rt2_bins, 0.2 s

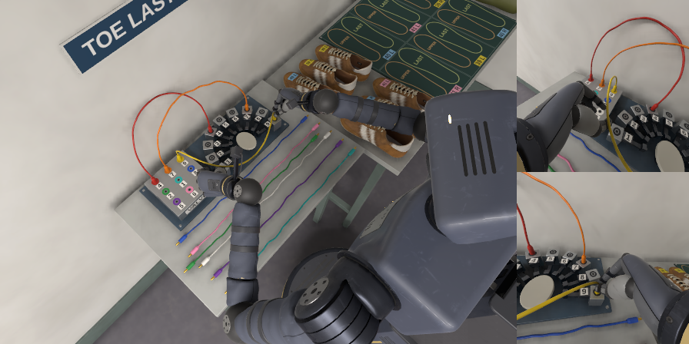R 608 -180 97, 27 37 -89, 92 -36 13, 0, tips 16 41 126, 18 53 126, 6 44 68, -10 41 60, -21 40 55. L 577 127 129, 55 -41 -73, -61 -79 -2, 10, tips 15 -29 124, 15 -64 126, 7 -44 74, -10 -41 66, -21 -39 60. Base. Camera 110 329 1056, 35 -29 -89, -69 -73 -3

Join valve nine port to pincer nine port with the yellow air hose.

0 128 128 128 128 128 128 255 128 127 128 127 129 128 128 128 129 128 128 128 128 128 128 146 143 125 123 122 155 229 128 128 128 128 128 128 128 128 128 128 128 128 128 128 128 128 128 128
